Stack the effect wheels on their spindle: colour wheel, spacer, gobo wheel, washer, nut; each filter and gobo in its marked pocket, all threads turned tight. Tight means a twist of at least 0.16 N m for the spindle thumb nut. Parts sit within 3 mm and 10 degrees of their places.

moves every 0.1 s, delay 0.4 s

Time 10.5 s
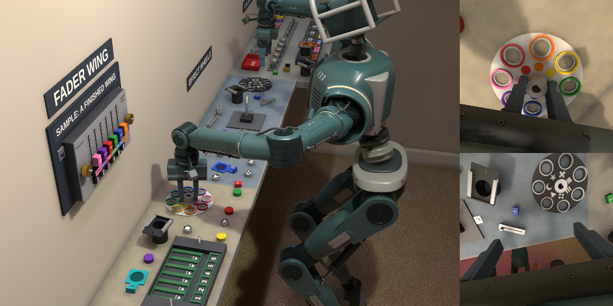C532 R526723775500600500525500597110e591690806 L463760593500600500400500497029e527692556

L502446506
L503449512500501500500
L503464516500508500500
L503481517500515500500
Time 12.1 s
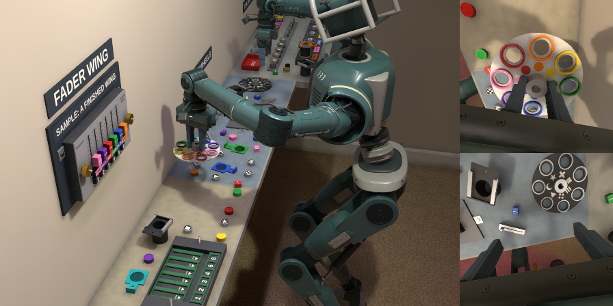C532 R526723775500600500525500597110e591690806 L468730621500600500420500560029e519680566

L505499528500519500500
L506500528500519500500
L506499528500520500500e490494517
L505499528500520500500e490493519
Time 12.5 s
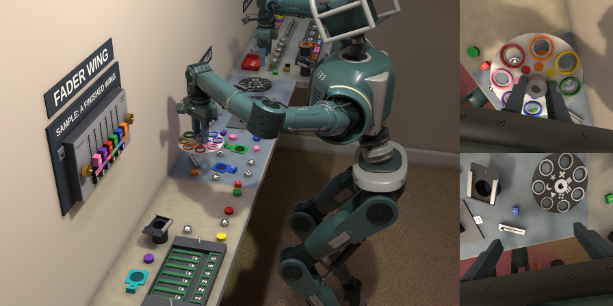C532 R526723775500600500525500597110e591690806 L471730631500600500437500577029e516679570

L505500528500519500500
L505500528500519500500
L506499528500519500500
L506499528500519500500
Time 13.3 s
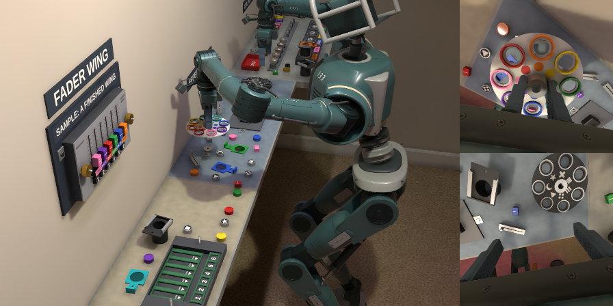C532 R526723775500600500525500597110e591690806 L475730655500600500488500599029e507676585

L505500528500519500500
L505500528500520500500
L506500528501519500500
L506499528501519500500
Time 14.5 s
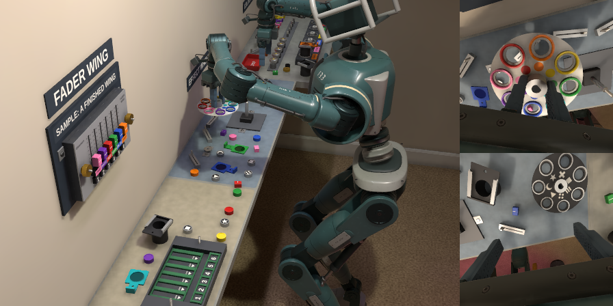C532 R526723775500600500525500597110e591690806 L482730691500600500569500572029e498676618

L504500519500513500500
L503500513501509500500
L501500506
L500499502
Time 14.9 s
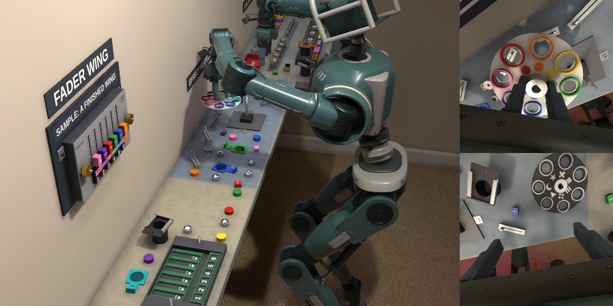C532 R526723775500600500525500597110e591690806 L485730703500600500586500551029e499677629

hold
hold
L508500503
L516500507
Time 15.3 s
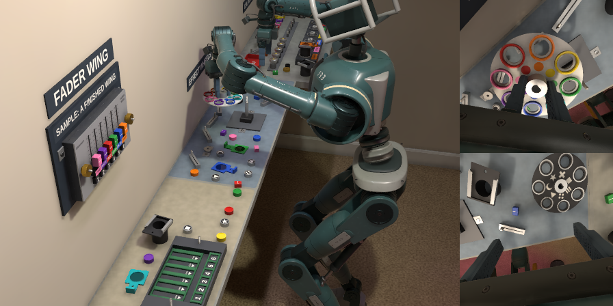C532 R526723775500600500525500597110e591690806 L485730706500600500590500544029e499678632

L524501511
L527501513
L529501513
L529501513
L528503512
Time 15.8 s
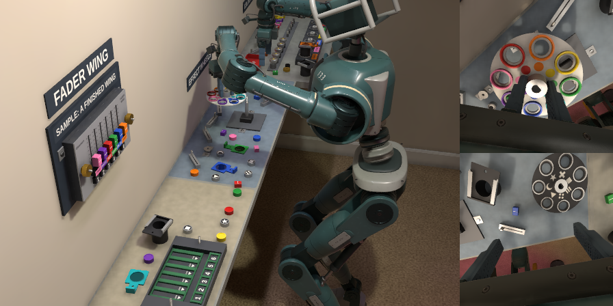C532 R526723775500600500525500597110e591690806 L491730709500600501590500544029e500677634

L524507511
L514513507
L505519502
L500518500
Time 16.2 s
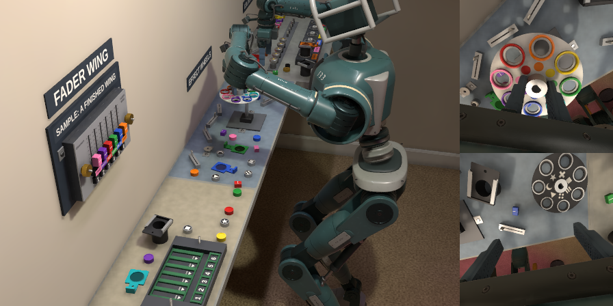C532 R526723775500600500525500597110e591690806 L502731713500600501590500544029e501676637

L500513500e499503501
L500510500
L500509500
L500506499
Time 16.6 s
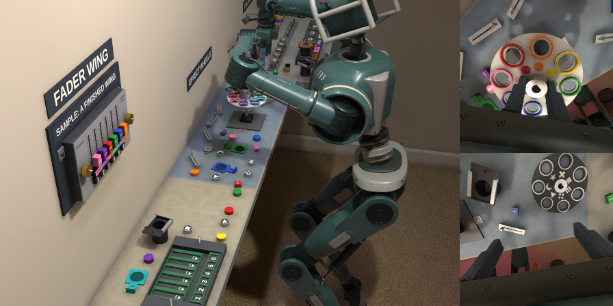C532 R526723775500600500525500597110e591690806 L507738716500600501590499544029e501679641

hold
hold
L499505499
L499512499
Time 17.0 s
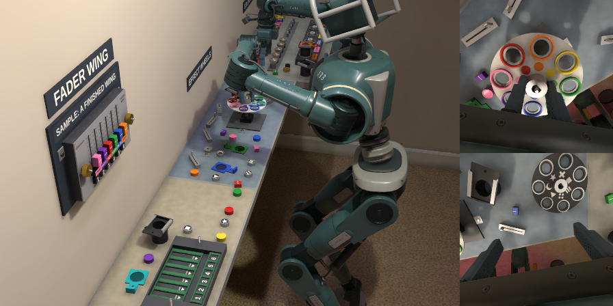C532 R526723775500600500525500597110e591690806 L507741716500600501590499544029e501680641

L500519499
L500522499
L500520499
L499516499
L500511499
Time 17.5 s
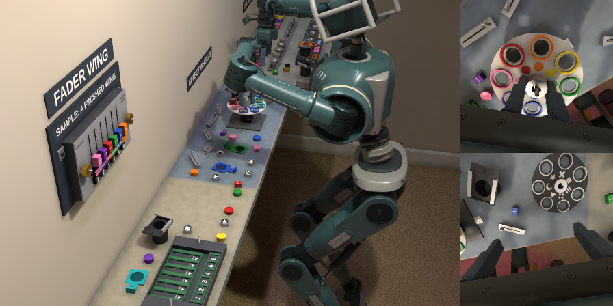C532 R526723775500600500525500597110e591690806 L507745716500600501590499544029e500682641

L500507499
L500504499
hold
hold
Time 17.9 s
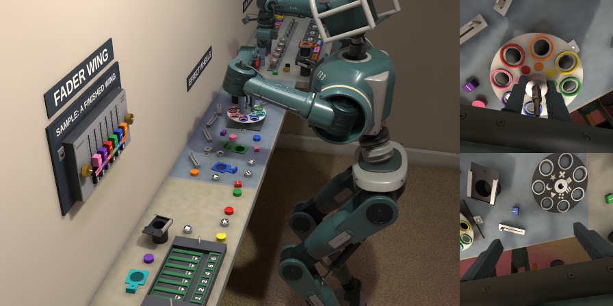C532 R526723775500600500525500597110e591690806 L507753716500600501590499544029e499686642

L499500499
L499500499499500500511
hold
L500500500500500500500
hold
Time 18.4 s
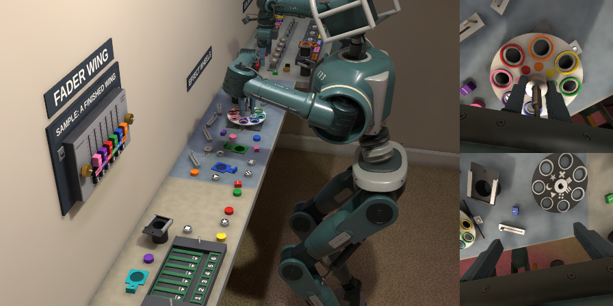C532 R526723775500600500525500597110e591690806 L507754716500600501590499544029e499686642

L500498500
L500490500
L500480500
L500465500
L501455499500500500492e507476497
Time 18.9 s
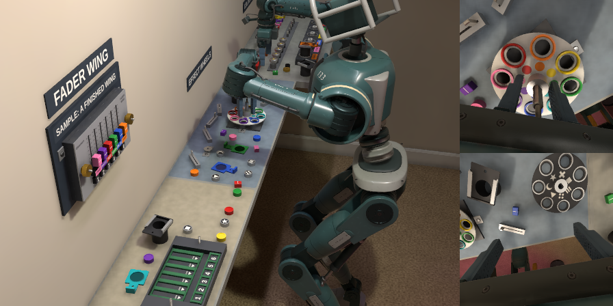C532 R526723775500600500525500597110e591690806 L507754716500600500590500544040e499686642

L502455494500497500500
L504463487500493500500
L506479477500487500500
L508492470500483500500
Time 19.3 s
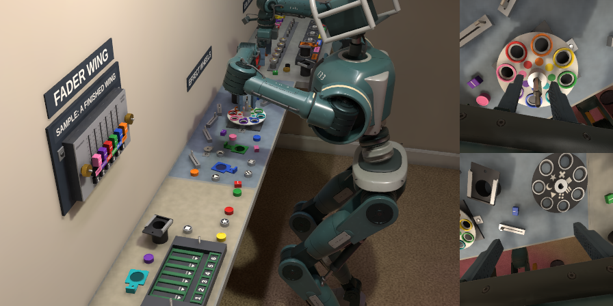C532 R526723775500600500525500597110e591690806 L507746716500600500590500544040e500683641

L509500465499481500500
L509501465499480500500
L509501466499480500500
L509501468500481499500e502492470
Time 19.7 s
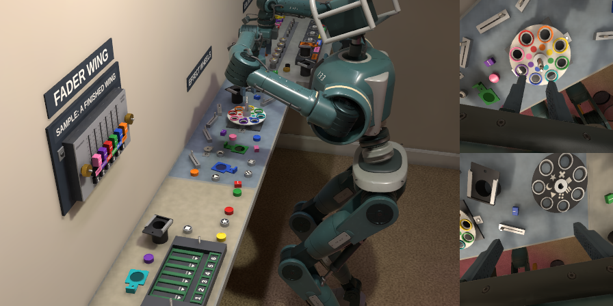C532 R526723775500600500525500597110e591690806 L509730709500600501583500556032e501673632

L507504474500481499500e503493475
L505509478500482500500
L505523481499488500500
L504535483
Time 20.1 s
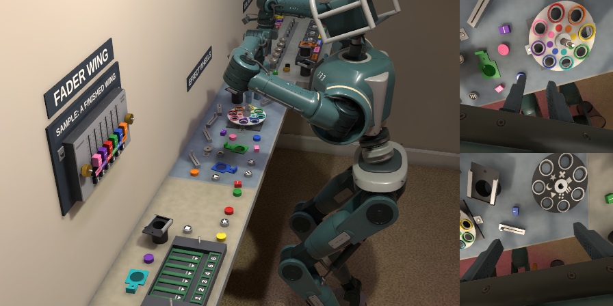C532 R526723775500600500525500597110e591690806 L512730695500600500564500576032e501670619

L503534489
L501525496
L500513500
hold
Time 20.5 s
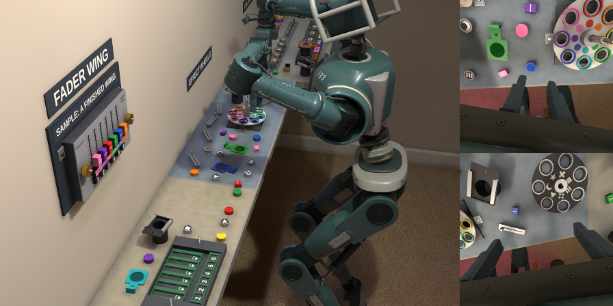C532 R526723775500600500525500597110e591690806 L514735686500600500548500588032e501670613

L500500500
hold
hold
L500500500500503500500
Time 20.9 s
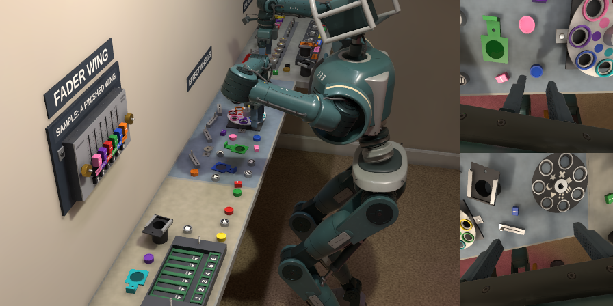C532 R526723775500600500525500597110e591690806 L515746684500600500547500588032e499675612

L500500500500507500500
L500500500500511500500
L500500500500514500500e500500499
L500500500500517500500
L500500500500518500500
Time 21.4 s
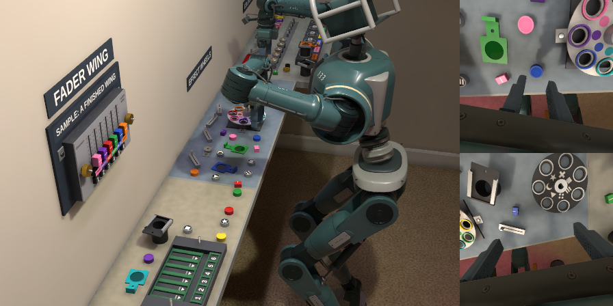C532 R526723775500600500525500597110e591690806 L515746684500600499551500586032e499676612

L500501500500517500500
L500501500500517500500
L500501499500518499500
L500501499500519499500
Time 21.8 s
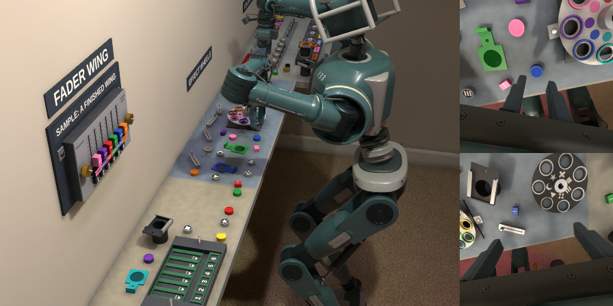C532 R526723775500600500525500597110e591690806 L515746684500600500569500572032e499676612

L500501500500519500500e499501500
L501502500500518500500
L501508500500516500500
L500515500500512500500
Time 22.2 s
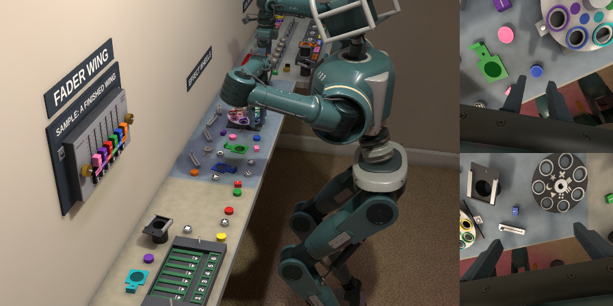C532 R526723775500600500525500597110e591690806 L515746683500600500584500555032e498678612

L500522500500507500500
L500526500
L500522500
L500515500
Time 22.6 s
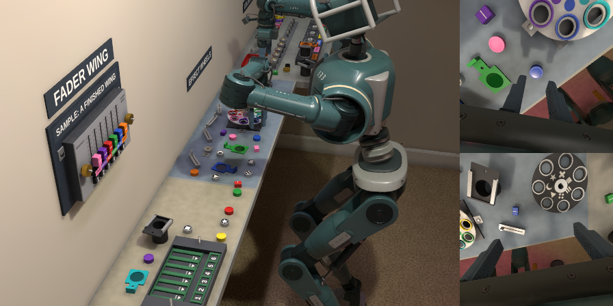C532 R526723775500600500525500597110e591690806 L515750683500600500595500531032e497681612

L500507500
hold
L500500500
L500500500500500500483
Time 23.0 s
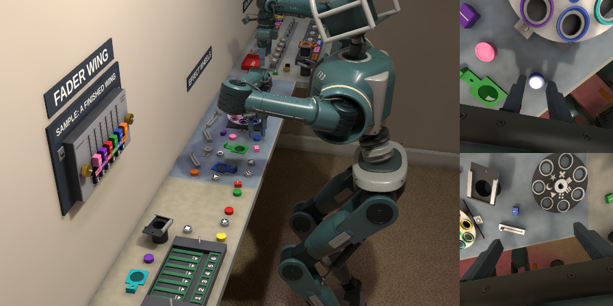C532 R526723775500600500525500597110e591690806 L515758683500600500596500529032e496686613

hold
hold
hold
hold
hold
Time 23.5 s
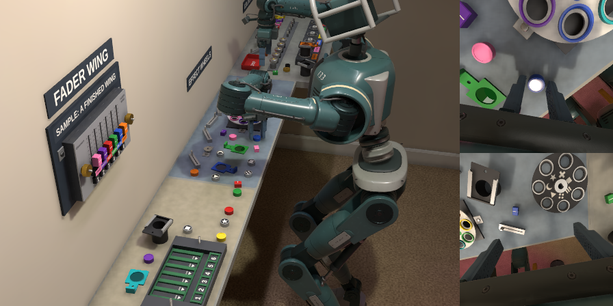C532 R526723775500600500525500597110e591690806 L515759683500600500596500529028e496686613

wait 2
L500491500
L500481501
L500467504e505482499
L499460509e507477504
L498465525
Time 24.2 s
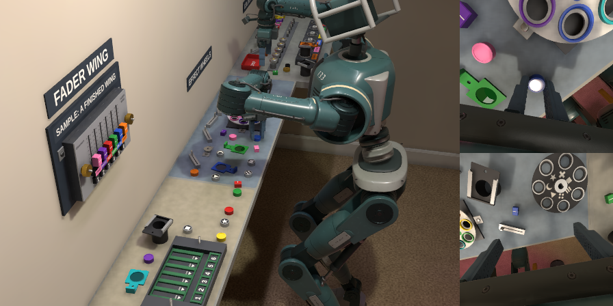C532 R526723775500600500525500597110e591690806 L515759683500600500596500529025e496686613

L497478540
L496496546
L497510542
L498517526
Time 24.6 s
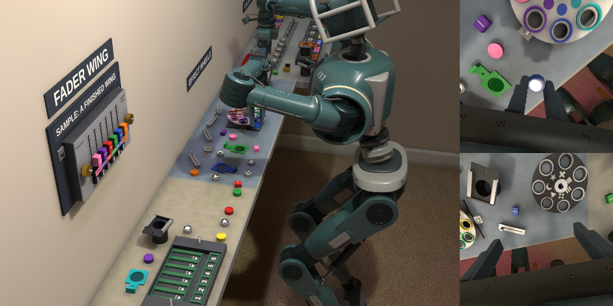C532 R526723775500600500525500597110e591690806 L515743688500600500596500529025e498678616

L499518511
L499512502
hold
hold
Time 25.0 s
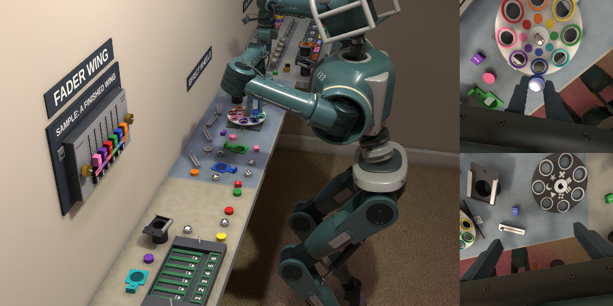C532 R526723775500600500525500597110e591690806 L514744704501600499596500529025e499679630

hold
L500505500
L500510500
L500512500501500501500
L500511500502500502500e499500498
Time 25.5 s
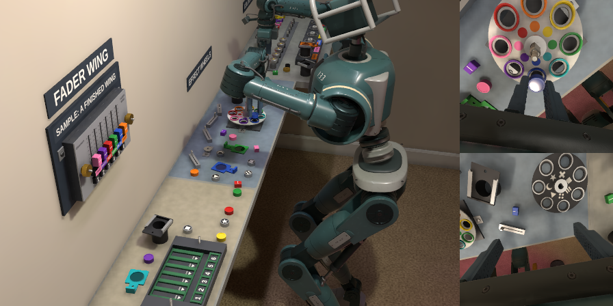C532 R526723775500600500525500597110e591690806 L514748705500600500596500529025e498682633

L499509500503500502500
L499508500503500501500
L500508499
hold
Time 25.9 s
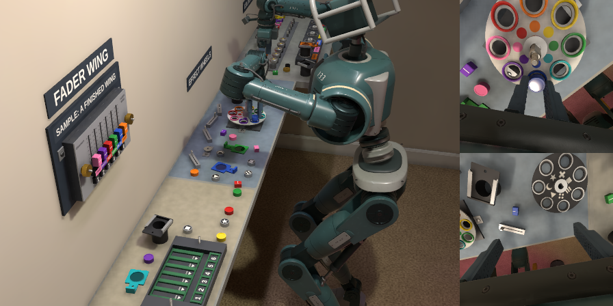C532 R526723775500600500525500597110e591690806 L514752705499600501596500529025e498683633

hold
L500504499
L500500499499500500510
L500500499499500500508
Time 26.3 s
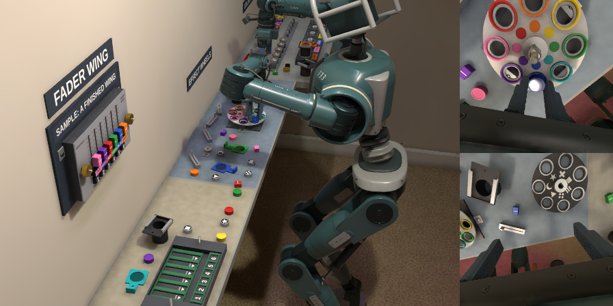C532 R526723775500600500525500597110e591690806 L514753705498600504596501529025e497683631

hold
hold
L499498500
L499491500
L499483499
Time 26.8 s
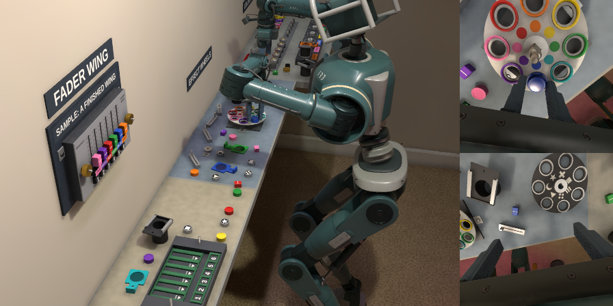C532 R526723775500600500525500597110e591690806 L514753705498600504596501529033e497683631

L495475495500498500500
L490473490500495500500
L486480486500490500500
L484490484499485499500
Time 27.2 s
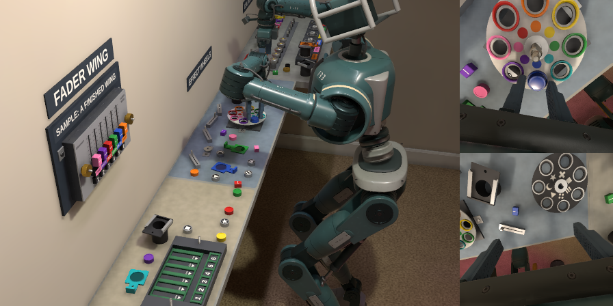C532 R526723775500600500525500597110e591690806 L513749705498600504596501529033e498681631

L481497480499482499500
L479500478499482499500
L478501477499482499500e501498478
L478500477499482498500e502498480
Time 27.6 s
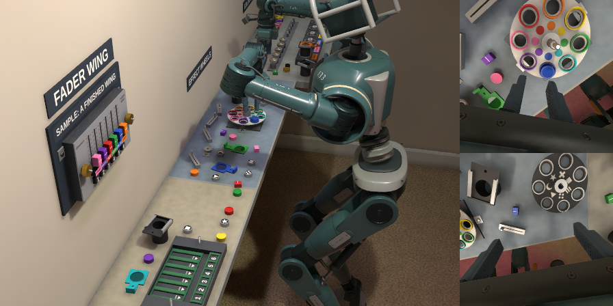C532 R526723775500600500525500597110e591690806 L508741700498600503591501541033e498678624

L480501480499484499500
L485504484499487499500
L490510490499492500500
L495513495
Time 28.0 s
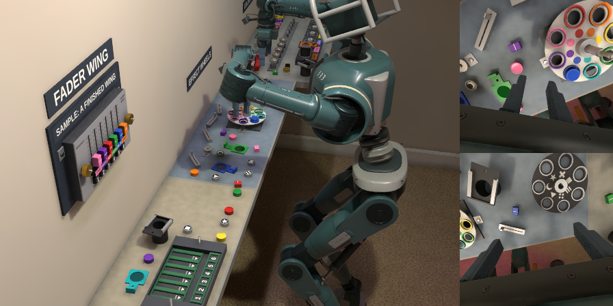C532 R526723775500600500525500597110e591690806 L500741691499600501579500561033e498677617

L498510498
L499504499500500500500
L500501500
hold
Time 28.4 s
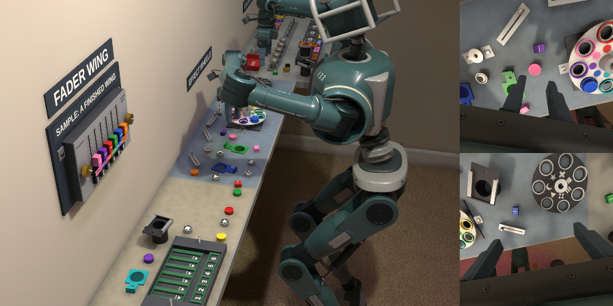C532 R526723775500600500525500597110e591690806 L494744685500600500568500573033e498679611

L501502500
L501509499
L501518498
L500525499
L500528500
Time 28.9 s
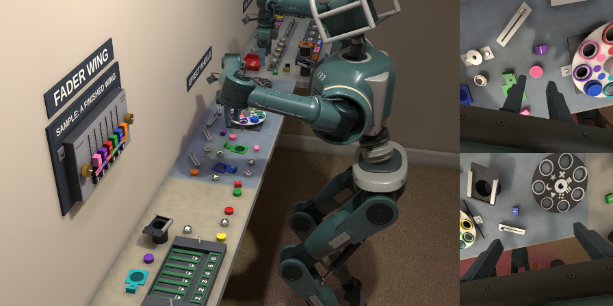C532 R526723775500600500525500597110e591690806 L494745685500600500568500573033e498680611

L500523500
L500516500
hold
hold
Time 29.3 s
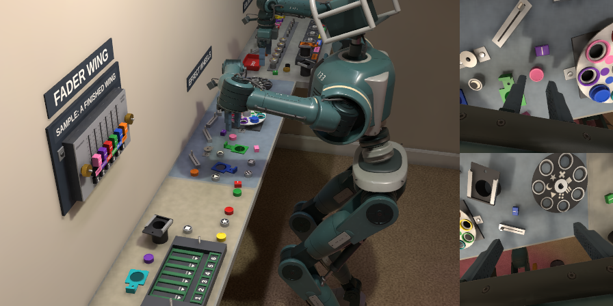C532 R526723775500600500525500597110e591690806 L494752685500600500568500573033e497683611

L500500500
L500500500500500500483
hold
hold
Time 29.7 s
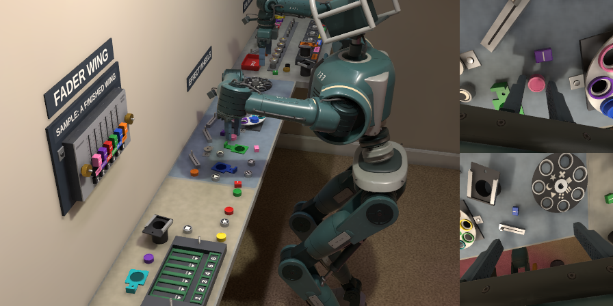C532 R526723775500600500525500597110e591690806 L494759685500600500568500573033e496686612

hold
hold
hold
hold
hold
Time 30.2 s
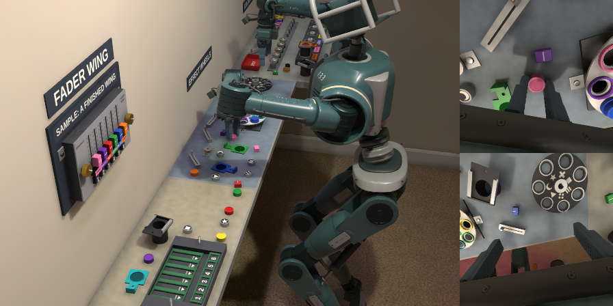C532 R526723775500600500525500597110e591690806 L494759685500600500568500573025e496686612

L500491500
L500479501e503487499
L500465505e505480502
L501458513e506477510
L502466530e503486527
L502480545e502493543
L502497551
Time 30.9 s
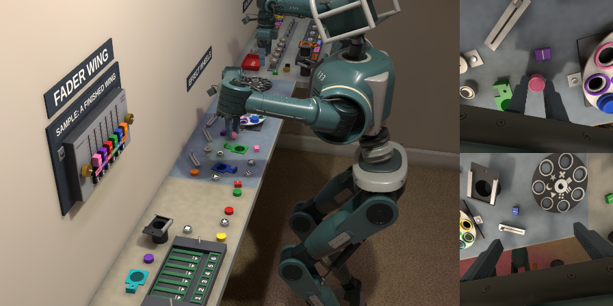C532 R526723775500600500525500597110e591690806 L494754685500600500568500573025e497682612

L502507546
L501515529
L500518513
L499513502
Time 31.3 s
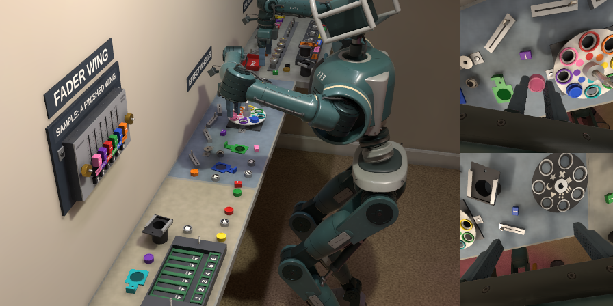C532 R526723775500600500525500597110e591690806 L495741699500600500568500573025e498678627

L500505500
hold
hold
L500505500
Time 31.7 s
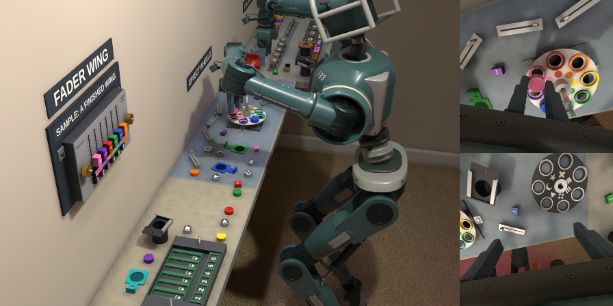C532 R526723775500600500525500597110e591690806 L496747709500600500568500573025e499681635

L500511500
L501513500501500499500
L500511500501500498500
L500509499502500498500
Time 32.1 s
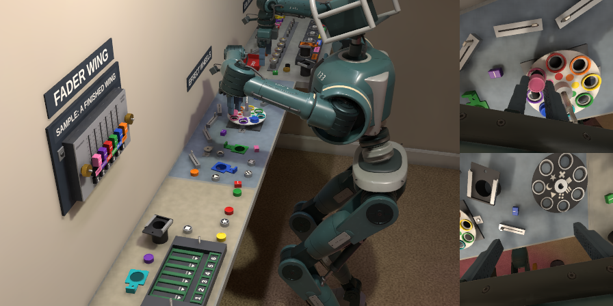C532 R526723775500600500525500597110e591690806 L496748709500600500568500573025e498682635

L500509499502500498500
hold
L500507499499500499500
hold
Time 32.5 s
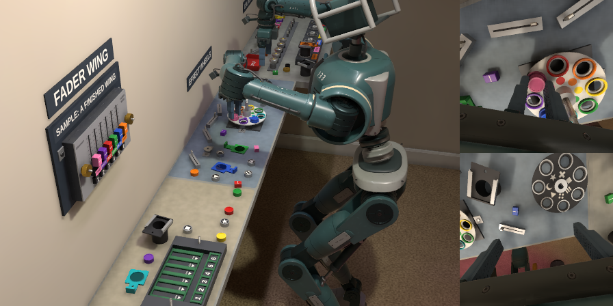C532 R526723775500600500525500597110e591690806 L496752709502600501568498573025e498685635

hold
L500503499
L500500499499500500510
L500500499499500500508
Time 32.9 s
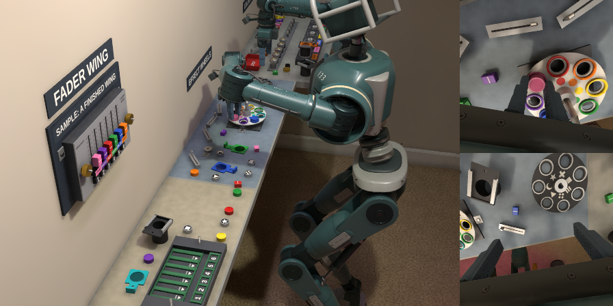C532 R526723775500600500525500597110e591690806 L496753709503600503568495573025e497686634

hold
hold
L500498500
L500490500
L500480499
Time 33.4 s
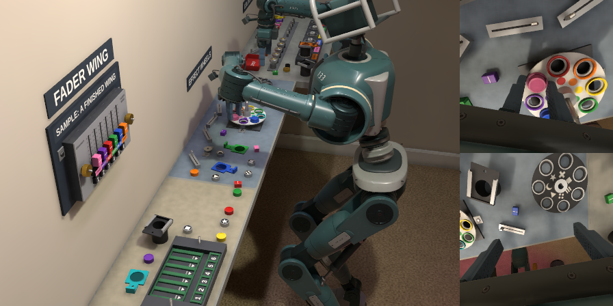C532 R526723775500600500525500597110e591690806 L496753709504600502568496573033e497686634

L500467494e504481492
L500460485e504477483
L500467469500497500500e502481468
L499482454500494500500e501488454
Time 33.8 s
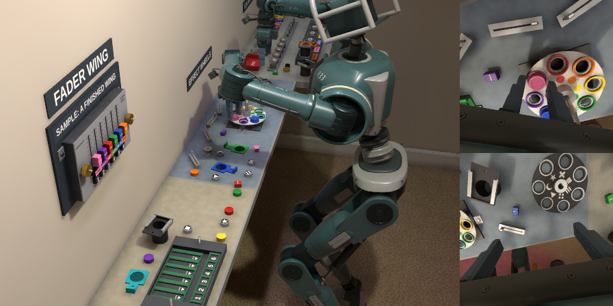C532 R526723775500600500525500597110e591690806 L496750709503600502568496573033e497685634

L499494445499492500500
L499498444499493500500
L499500444499493500500
L498501443499493500500
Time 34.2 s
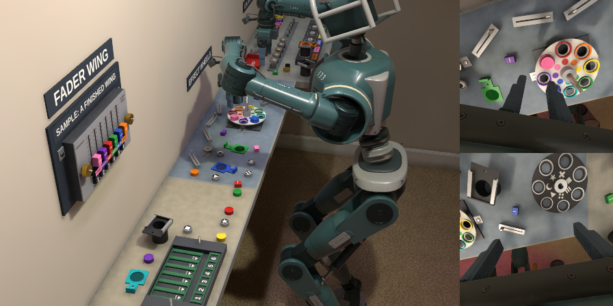C532 R526723775500600500525500597110e591690806 L495736697503600503565496576033e499676621

L499501442499493500500e516503446
L499500444499494500500e520503448
L499500444499494500500e523507449
L499500444499493500500e526511451
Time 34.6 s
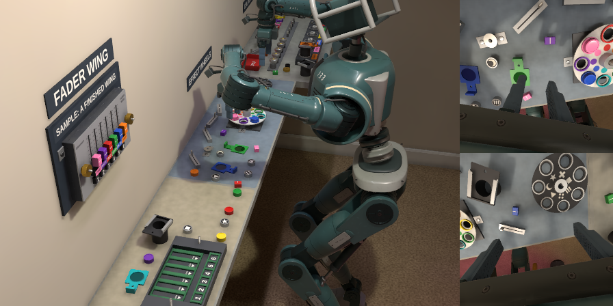C532 R526723775500600500525500597110e591690806 L495735677502600502558497581033e500676604

L499500443499493500500e530514452
L499500444499494500500e532516456
L498500444499494500500e535516459
L498500444499493500500
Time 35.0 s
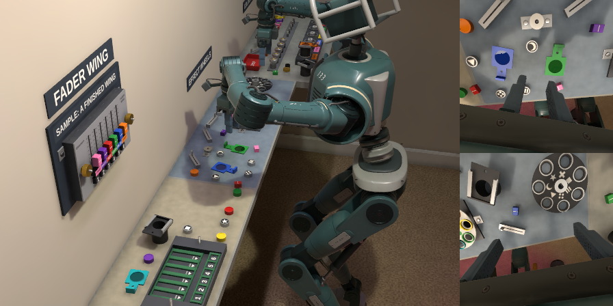C532 R526723775500600500525500597110e591690806 L494735650502600502549498587033e511680576

L499500445499493500500
L499500444499494501500
L498500444499494501500
L498500444499493500500
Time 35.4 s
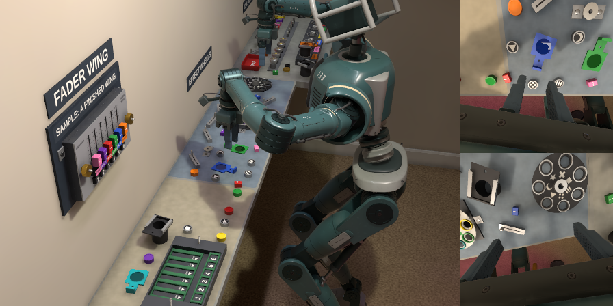C532 R526723775500600500525500597110e591690806 L493735629501600501542498591033e521685562

L498500444499493500500
L497502445499494500500
L497511451499494501500
L498521461499495501500
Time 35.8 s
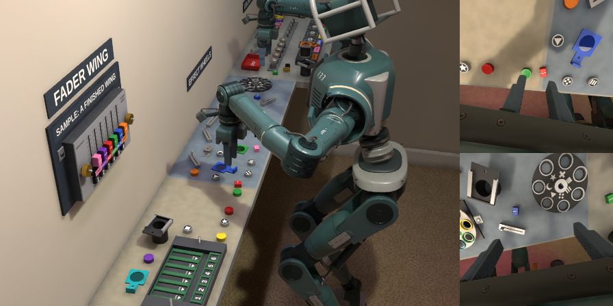C532 R526723775500600500525500597110e591690806 L493736606500600501533499594033e537694549

L499524477
L499520490
L499512498500500500500
hold
